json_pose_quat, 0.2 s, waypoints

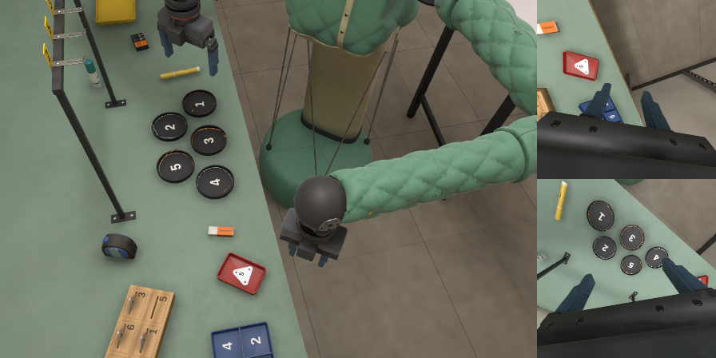R 620 -163 1139, 0 0 -100, 0 100 0, 110. L 869 266 1028, -1 1 -100, -11 99 1, 50. Camera 1231 340 1853, -49 -23 -84, -48 88 4
{"right": {"position": [0.620, -0.163, 1.139], "rotation": [0.001, 0.000, -1.000, 0.001], "gripper": 0.110}, "left": {"position": [0.869, 0.266, 1.028], "rotation": [0.002, 0.057, -0.998, -0.003], "gripper": 0.050}}

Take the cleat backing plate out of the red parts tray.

{"left": {"position": [0.892, 0.198, 0.967], "rotation": [0.000, 0.059, -0.998, -0.002]}}
